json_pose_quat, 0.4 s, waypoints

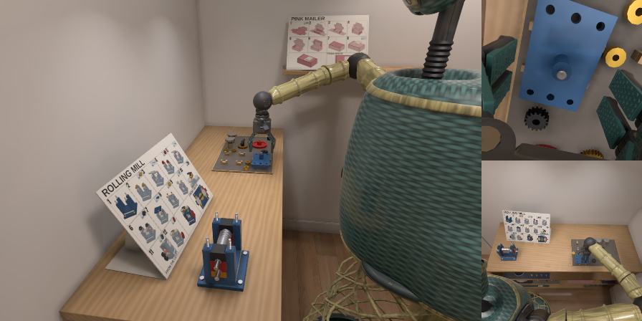R 655 -300 88, 0 0 -100, 89 45 0, 89. Base. Camera 43 771 624, 51 -74 -44, -83 -56 -1
{"arm": {"position": [0.655, -0.300, 0.088], "rotation": [0.001, 0.525, 0.851, 0.000], "gripper": 0.089}, "base": [0.000, 0.000, 0.000]}

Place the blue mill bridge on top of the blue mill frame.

{"arm": {"position": [0.655, -0.301, 0.036]}}
